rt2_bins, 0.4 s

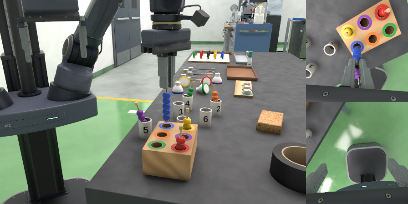R 439 78 237, 0 0 -100, 0 -100 0, 110. L 565 298 171, 0 0 -100, 26 -97 0, 7. Camera 1066 16 324, -85 42 -33, 44 90 -1

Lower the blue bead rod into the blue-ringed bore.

0 128 128 128 128 128 128 0 128 128 109 128 126 128 255
